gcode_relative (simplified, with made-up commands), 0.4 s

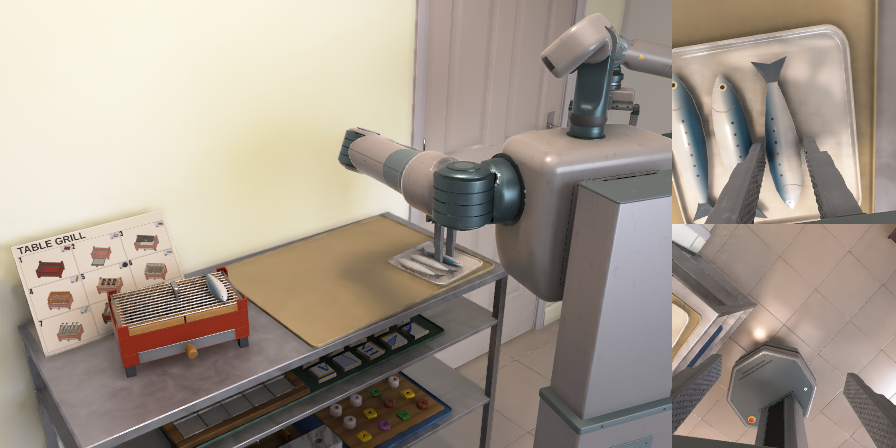R 394 -332 369, 0 0 -100, -64 -77 0, 128. L 607 -27 30, 0 0 -100, 41 -91 0, 41. Base. Camera -904 812 873, 87 -29 -40, -32 -95 -1

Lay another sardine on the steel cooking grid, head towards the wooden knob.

T2 G91 G1 X-0.5 Y0.4 Z-0.4 A0.1 B0.1 C0.5 S34.4
